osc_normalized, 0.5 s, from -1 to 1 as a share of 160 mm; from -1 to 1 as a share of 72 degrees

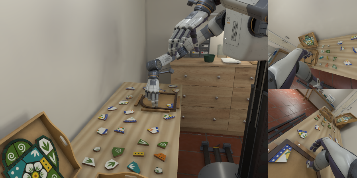R 514 -30 843, 0 -1 -100, 19 98 -1, 40, tips 15 20 124, 24 74 125, 6 75 125, -10 40 65, -21 39 59. L 459 337 1203, 0 0 -100, -92 -39 0, 96, tips 15 12 123, 21 -106 124, 4 -106 125, -13 -107 122, -28 -104 102. Base. Camera 668 1122 1338, -3 -94 -33, -100 4 -3

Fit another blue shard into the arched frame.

[0.069, 0.590, -0.035, -0.001, 0.001, 0.494, 0.11, -0.003, -0.015, 0.003, 0.000, 0.014, 0.003, 0.000, 0.008, 0.003, 0.000, 0.000, 0.000, 0.005, -0.005, 0.006, 0.000, 0.000, 0.000, 0.000, 0.000, 0.000, -1.00, 0.000, 0.000, 0.000, 0.000, 0.000, 0.000, 0.000, 0.000, 0.000, 0.000, 0.000, 0.000, 0.000, 0.000, 0.000, 0.000, 0.000, 0.000]
